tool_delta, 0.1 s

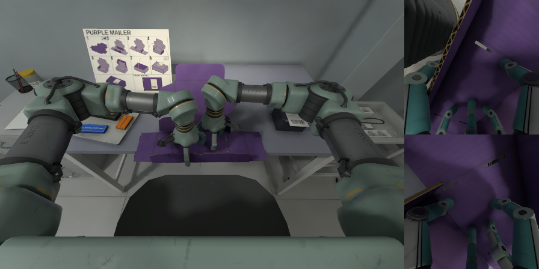R 42 520 374, -1 100 -1, -83 -1 -55, 75, tips 0 -45 147, 40 25 147, -37 23 146. L -55 522 317, 1 100 1, -88 0 48, 111, tips 0 65 146, 53 -31 148, -56 -32 146. Base. Head 0 53. Camera 1287, 0 80 60, 100 0 0

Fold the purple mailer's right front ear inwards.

R501499499501500500495t500501501i496493501m501501501 L500502511499502500501t500500500i501500500m499500501 B500500500
